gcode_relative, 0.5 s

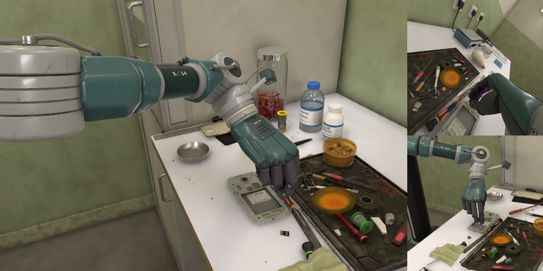R 662 -333 57, 9 -11 -99, 29 -95 13, 0, tips 15 41 124, 24 56 126, 6 53 125, -10 41 62, -21 40 56. Camera 398 -757 447, 26 83 -49, 94 -33 -8

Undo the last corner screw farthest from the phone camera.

G91 G1 X-3.3 Y-3.5 Z-0.1 A-0.2 B0.3 C38.2 S0.3
